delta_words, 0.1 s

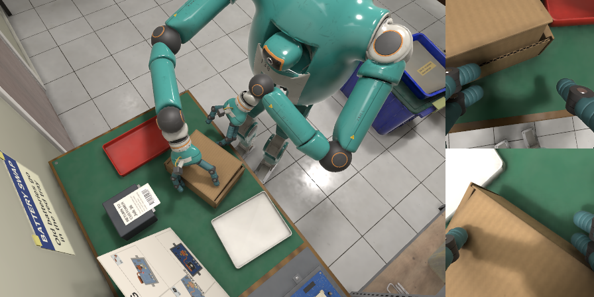R -24 843 282, 32 82 -48, -93 36 0, 100, tips 0 -60 146, 12 58 147, -12 58 147. L 27 832 465, -53 83 -18, -45 -9 89, 71, tips 0 44 145, 12 -44 146, -12 -43 147. Base. Camera 911, 6 90 43, 100 -6 0

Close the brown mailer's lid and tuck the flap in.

R right 1 down 8 away 1 tipleft 1 close 15t500507501i500500500m500497500 L right 3 up 12 away 1 cw 1 close 17t500490500i500510500m500510500
